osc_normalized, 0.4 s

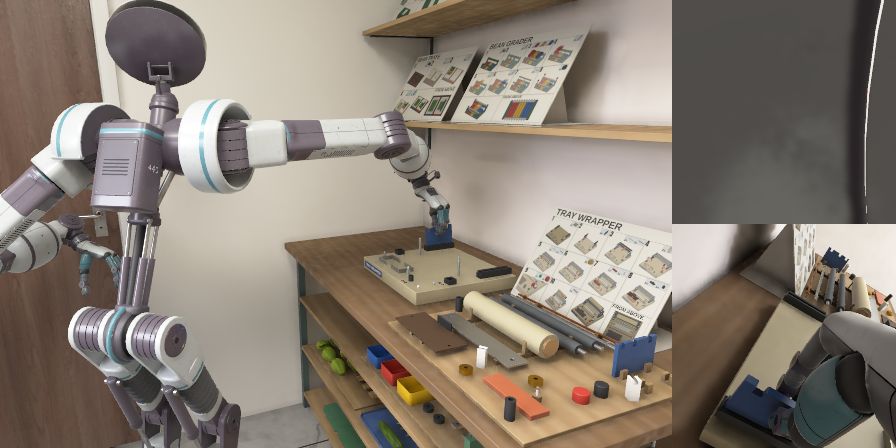R 729 -690 940, 3 -8 -100, -80 -60 2, 2, tips 21 45 153, 28 67 155, 6 68 154. L 154 340 845, -36 -28 -89, -25 95 -19, 93, tips 21 -1 153, 30 -115 154, 6 -115 154. Base. Camera -1045 -810 1397, 93 27 -24, 28 -96 -2

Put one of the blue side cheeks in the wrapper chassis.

[0.016, -0.021, -0.058, 0.076, 0.050, -0.002, 1.00, 0.000, 0.000, 0.000, 0.000, 0.000, 0.000, 0.000, 0.000, 0.000, 0.000, 0.000, 0.000, 0.000, 0.000, 0.000, -0.56, 0.000, 0.000, 0.000, 0.000, 0.000, 0.000, 0.000, 0.000, 0.000, 0.000, 0.000, 0.000]
